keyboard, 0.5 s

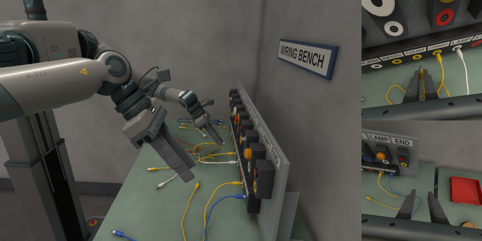R 6 286 407, 57 82 -6, -11 0 -99, 34. L 172 512 945, 57 81 -12, -20 0 -98, 12. Base. Camera 607, -1 38 92, 100 3 0

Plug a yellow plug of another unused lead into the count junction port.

L> d17 f12 s1 q2 x12
